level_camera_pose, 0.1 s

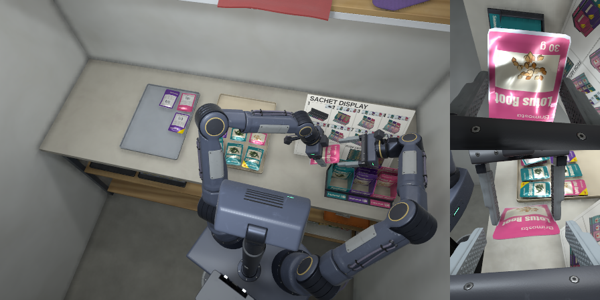R 385 1045 505, -83 53 17, 20 0 98, 90. L 328 1079 517, 52 85 -11, 20 0 98, 79. Base. Camera 1305, -5 89 45, 100 5 0
R596761376417553517520500598090 L582770379552585489520500598079 B500500500

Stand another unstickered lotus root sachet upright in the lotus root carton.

R593763377417553518520500598090 L582770379552585489520500598074
